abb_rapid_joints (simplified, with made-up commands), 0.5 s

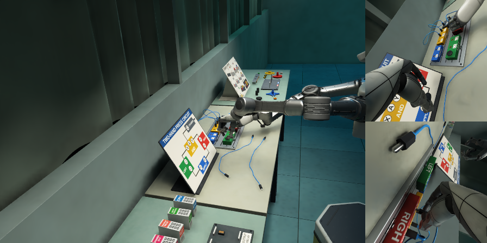R joints 83 -1 -93 47 -14 -21 36, 787 313 67, 95 8 -31, -7 100 3, 1, tips 17 35 122, 20 55 124, 7 49 68, -11 47 61. L joints 103 104 -112 104 87 -40 5, 601 621 152, 7 25 -97, -97 24 0, 12, tips 16 -31 122, 18 -71 124, 7 -47 80, -11 -43 71. Torso joints 628. Base. Camera -299 1810 899, 66 -64 -40, -72 -69 -8
T_ROB_R: MoveAbsJ [83.4,-0.7,-92.9,47.0,-14.1,-21.2,36.1], v10, fine, tool0;
T_ROB_R: g_MoveTo 0.5;
T_ROB_R: Set_thumb [17.1,35.2,122.3];
T_ROB_R: Set_index [19.7,54.8,123.9];
T_ROB_R: Set_middle [6.8,49.0,67.8];
T_ROB_R: Set_ring [-10.7,46.9,60.8];
T_ROB_L: MoveAbsJ [102.9,104.4,-111.6,104.1,86.6,-39.9,4.8], v10, fine, tool0;
T_ROB_L: g_MoveTo 12.4;
T_ROB_L: Set_thumb [16.4,-30.5,122.1];
T_ROB_L: Set_index [17.7,-70.9,123.6];
T_ROB_L: Set_middle [6.8,-47.3,79.8];
T_ROB_L: Set_ring [-11.1,-43.2,71.1];
Set_torso [627.7];
Set_base [0.0,0.0,0.0];

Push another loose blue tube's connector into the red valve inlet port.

T_ROB_R: MoveAbsJ [82.6,-1.2,-92.4,46.0,-15.2,-20.7,36.2], v20, fine, tool0;
T_ROB_R: g_MoveTo 0.0;
T_ROB_R: Set_thumb [18.1,57.1,113.2];
T_ROB_R: Set_index [24.7,34.3,109.4];
T_ROB_R: Set_middle [6.8,49.1,67.7];
T_ROB_R: Set_ring [-10.6,46.9,60.7];
T_ROB_L: MoveAbsJ [102.8,104.3,-111.6,103.9,86.8,-39.8,4.6], v10, fine, tool0;
T_ROB_L: g_MoveTo 12.1;
T_ROB_L: Set_thumb [16.7,-30.4,122.1];
T_ROB_L: Set_index [17.3,-71.0,123.6];
T_ROB_L: Set_middle [6.7,-47.3,79.9];
T_ROB_L: Set_ring [-11.1,-43.2,70.7];
Set_base [0.0,-0.2,0.0];
